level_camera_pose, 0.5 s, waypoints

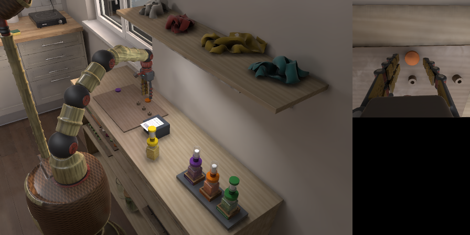R -166 1048 1652, 0 100 0, 60 0 -80, 57. Base. Camera 1112, 1 60 80, 100 -2 0
R459762663500600500560500420057 B500500500

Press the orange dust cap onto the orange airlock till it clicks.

R459762662499600501561501420057
